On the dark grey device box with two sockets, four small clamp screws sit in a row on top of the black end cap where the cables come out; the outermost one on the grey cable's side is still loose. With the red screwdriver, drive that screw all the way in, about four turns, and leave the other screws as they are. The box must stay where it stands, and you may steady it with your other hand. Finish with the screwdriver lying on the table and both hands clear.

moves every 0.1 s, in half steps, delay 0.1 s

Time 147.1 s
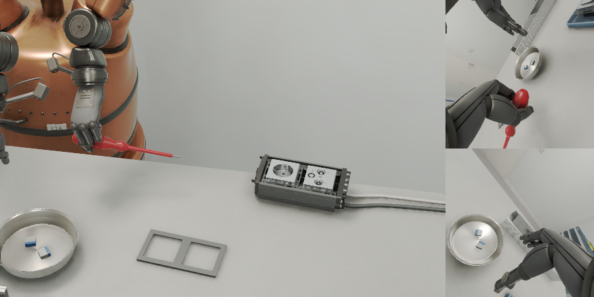C540 R403714484500600500483500401080t513490603i518589604m503590605r489590602e371639571 L439724519519598496519501598001t519471603i514454603m505461551r491464547e475624583

L492504526498518484500
L495502518499512490500e489492502
L496500509499508494500e489494502
hold
hold
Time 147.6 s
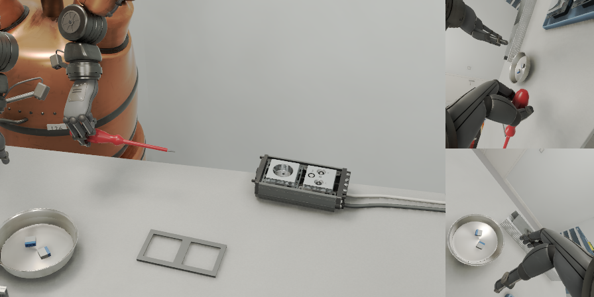C540 R403714484500600500483500401080t513490603i518589604m503590605r489590602e371639571 L437725523527596492530500595001t519471603i514454603m505461551r491464547e473622584

hold
L502516501
L502534501
L503548499
L500554500
L500556500498498499500
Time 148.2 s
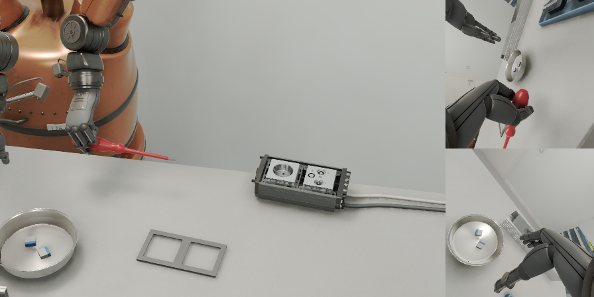C540 R403714484500600500483500401080t513490603i518589604m503590605r489590602e371639571 L438733523526596492530500595001t519471603i514454603m505461551r491464547e476629575

L500554500
L502544501
L502530501
L500514500t497481493
hold
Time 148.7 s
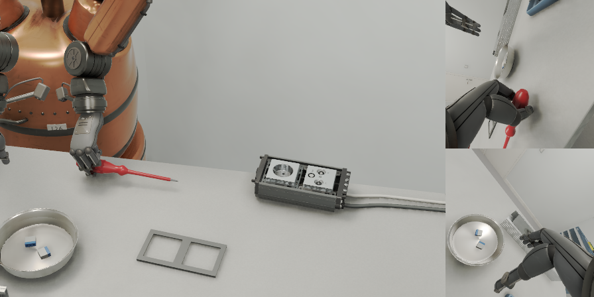C540 R403714484500600500483500401080t513490603i518589604m503590605r489590602e370639571 L438745523527596491529500596001t519471603i514454603m505461551r491464547e478638567

hold
hold
L499500502
L499504502
L500506500e509510497
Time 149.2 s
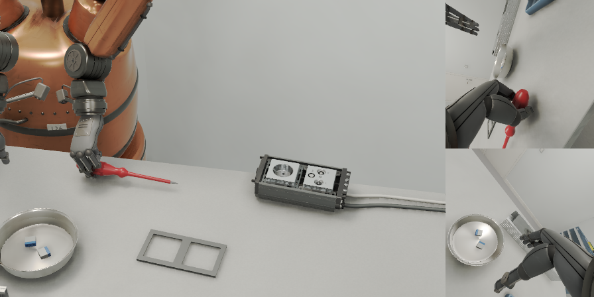C540 R403714484500600500483500401080t513490603i518589604m503590605r489590602e371639571 L438745523527596491530500596001t519471603i514454603m505461551r491464547e478639566

L501506498
L500504500
L501504503
L500498500
hold
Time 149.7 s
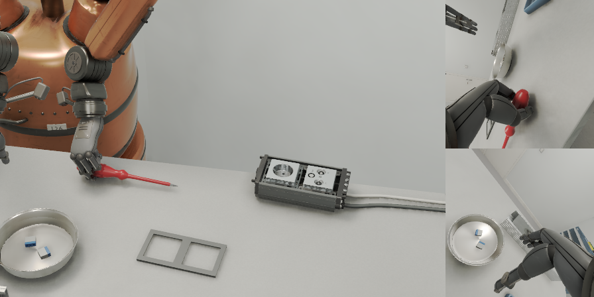C540 R403714484500600500483500401080t513490603i518589604m503590605r489590602e370639571 L438746523527596491530500596001t518471603i514454603m505461551r491464547e479640566

L500500500
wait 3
Lt499488496i502510496m500500501
Lt500498500i500502500
L501498503t500502500i500498500
Lt500503500i500498500
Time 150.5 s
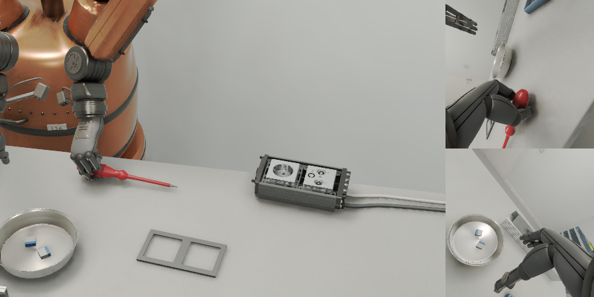C540 R403714484500600500483500401080t513490603i518589604m503590605r489590602e370639571 L438746523527596491530500596002t519471603i514453604m505461551r491464547e479640566

Li500499499
hold
Lt499503500i499496500m500500501r500500501
Li499495500
Lt499503500
